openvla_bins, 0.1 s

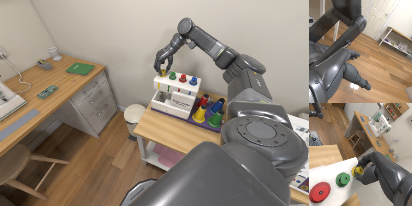R 49 -175 672, -1 65 76, -96 20 -18, 19, tips 15 30 124, 24 63 126, 6 64 125, -10 40 63, -21 39 57. L -227 832 444, 11 97 -21, -99 10 -6, 96, tips 15 12 123, 21 -106 124, 4 -106 125, -13 -107 122, -28 -104 102. Base. Head -37 49. Camera 1419, 1 -65 -76

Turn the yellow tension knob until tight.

128 128 128 128 152 159 9 128 129 128 128 126 128 128 127 128 128 128 127 128 129 127 128 128 128 128 128 128 255 128 128 128 128 128 128 128 128 128 128 128 128 128 128 128 128 128 128 128 128
